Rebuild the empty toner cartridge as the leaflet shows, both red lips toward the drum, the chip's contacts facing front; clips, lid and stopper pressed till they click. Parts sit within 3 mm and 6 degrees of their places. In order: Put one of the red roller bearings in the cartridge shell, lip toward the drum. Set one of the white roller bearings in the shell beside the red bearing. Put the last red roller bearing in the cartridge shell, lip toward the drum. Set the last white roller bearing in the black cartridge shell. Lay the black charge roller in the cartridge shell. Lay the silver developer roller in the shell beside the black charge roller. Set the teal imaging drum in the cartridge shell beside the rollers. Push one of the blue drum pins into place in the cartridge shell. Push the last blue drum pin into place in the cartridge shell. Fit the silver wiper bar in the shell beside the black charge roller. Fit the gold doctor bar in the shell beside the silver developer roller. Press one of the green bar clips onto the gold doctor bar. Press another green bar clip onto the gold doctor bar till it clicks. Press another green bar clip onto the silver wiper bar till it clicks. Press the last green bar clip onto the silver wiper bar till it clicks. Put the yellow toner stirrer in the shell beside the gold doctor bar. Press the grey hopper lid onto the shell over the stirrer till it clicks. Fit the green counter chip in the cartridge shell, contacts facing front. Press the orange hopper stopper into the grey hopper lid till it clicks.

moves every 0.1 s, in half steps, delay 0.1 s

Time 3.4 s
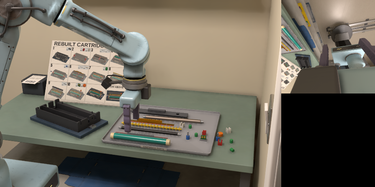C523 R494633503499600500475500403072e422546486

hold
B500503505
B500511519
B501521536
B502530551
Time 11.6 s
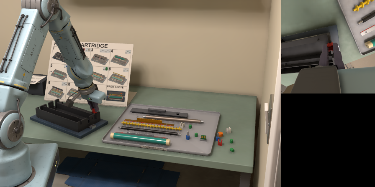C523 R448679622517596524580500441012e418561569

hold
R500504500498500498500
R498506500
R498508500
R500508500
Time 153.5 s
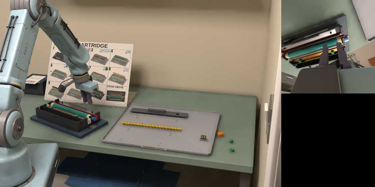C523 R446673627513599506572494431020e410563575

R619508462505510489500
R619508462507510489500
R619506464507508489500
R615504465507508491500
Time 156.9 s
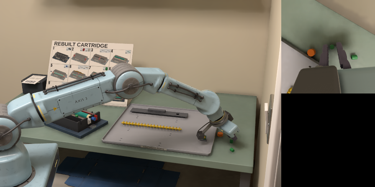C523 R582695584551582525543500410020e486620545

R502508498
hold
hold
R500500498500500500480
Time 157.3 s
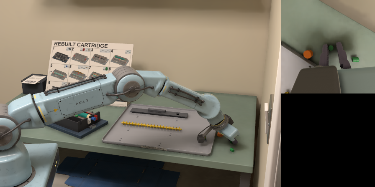C523 R583696584551582525543500410020e486621545

hold
hold
hold
hold
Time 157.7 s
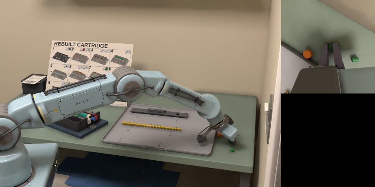C523 R583696584551582525543500410011e487620545

hold
hold
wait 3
Re505502489
Re506502483
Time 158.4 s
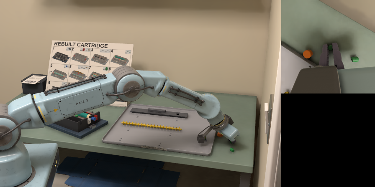C523 R583696584551582525543500410011e487620544

R500502500e508504481
Re506504481
Re508506483
Re506506483
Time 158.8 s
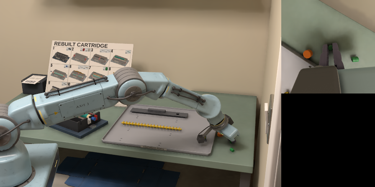C523 R583696584551582525543500410011e488621541

Re506506483
Re508508483
Re506508481
Re506510481
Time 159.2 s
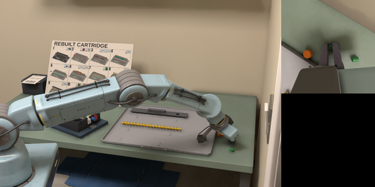C523 R583696584551582525543500410011e489622537

Re508512483
Re509512485
R500494502e505506485
R500474502e501490490
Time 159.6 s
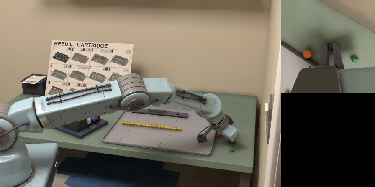C523 R583696584551582525543500410011e491624532

R490454505e493462493
R467440513
R440446524
R411460537
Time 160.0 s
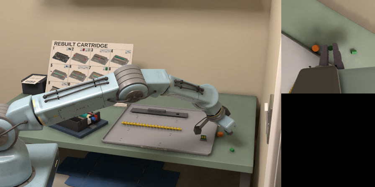C523 R578686586551582525543500410011e489616531

R396480544
R392488547
R390492549500502500500
R390494547
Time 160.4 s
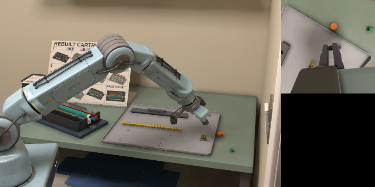C523 R552681597552582525543500410011e474589543

R392496547
R394496546e419454576
R398496546e417462572
R400496544500502502500e409470577
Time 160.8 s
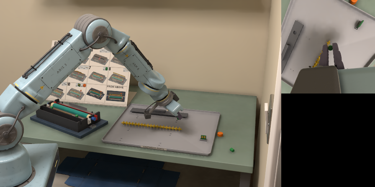C523 R531680606552582524543500410011e460580557

R398496544
R398496544
R398494546
R392496549
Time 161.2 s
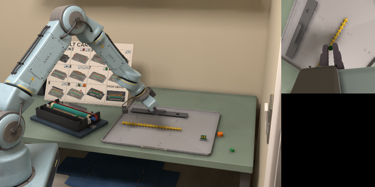C523 R506678617552582524542500409011e432574577

R392496549
R388496549
R390496547500502500500
R392496547
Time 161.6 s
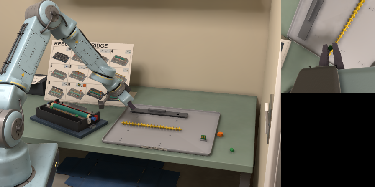C523 R482677627552582524541500409011e411573585

R390494549
R392494549e434492500
R390496549e440494498
R392494547e444498499
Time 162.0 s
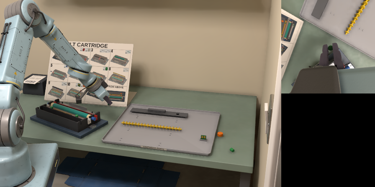C523 R460676636552582523541500409011e398572586

R388494549e444500499
R390494547500502500500e448504501
R394496546
R392498549
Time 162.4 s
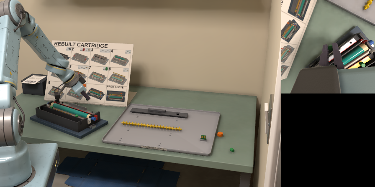C523 R433675648553582523540500408011e382572586

R392500547
R406506541
R421512536e471524513
R448522523e489522515
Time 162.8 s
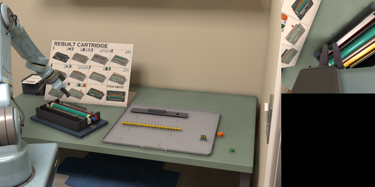C523 R413675656553582523540499408011e375575587

R475526510500500500500e498520516
R492518505
hold
R500500500
